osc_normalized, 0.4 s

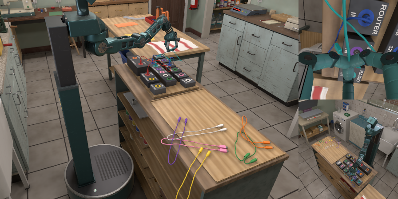R 680 225 1013, -1 0 -100, -94 34 1, 0, tips 0 -5 135, 7 4 136, -8 5 137. Base. Camera -180 -1329 1717, 34 77 -54, 92 -40 1

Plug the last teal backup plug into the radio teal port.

[0.003, -0.001, 0.208, 0.000, 0.000, 0.000, 0.97, 0.000, 0.000, 0.000, 0.000, 0.000, 0.000, 0.000, 0.000, 0.000, 0.000, 0.000, 0.000]
